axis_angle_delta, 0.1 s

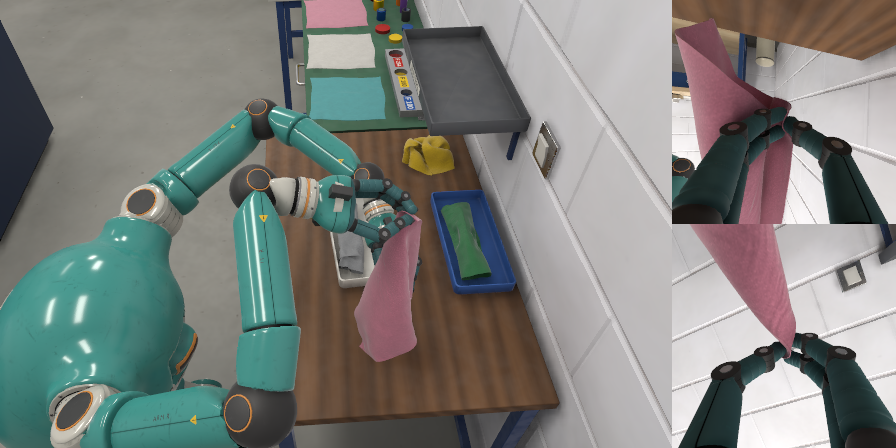R 582 -21 450, 95 1 -30, 9 94 32, 0, tips 0 -6 143, 12 7 145, -12 6 145. L 611 26 199, 25 -88 -40, 96 27 0, 0, tips 0 7 147, 12 -5 148, -12 -6 147. Base. Camera 449 -577 1045, 3 68 -74, 100 -6 -1

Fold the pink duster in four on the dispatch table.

right position: 0.0 0.0 0.0; thumb: 0.0 0.5 -0.2; index: 0.0 -0.5 -0.2; middle: 0.0 -0.4 -0.2
left position: 0.0 0.0 0.0; thumb: 0.0 -1.1 -0.5; index: 0.0 0.9 -0.4; middle: 0.0 0.8 -0.3
base: 0.0 0.0 0.0
